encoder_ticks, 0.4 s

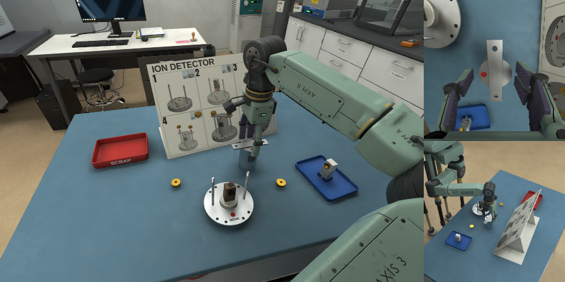R joints 75 105 -77 99 -72 100 -65, 676 -192 100, 0 0 -100, 100 4 0, 69. Torso joints 530. Base. Head -9 40. Camera 240 -13 490, 76 -11 -64, -15 -99 0
2904,3247,1176,3178,1224,3187,1310,69,530,0,0,2048,1950,2504

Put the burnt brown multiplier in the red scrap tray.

2945,3351,1245,3193,1347,3217,1733,69,529,0,0,2048,1951,2504
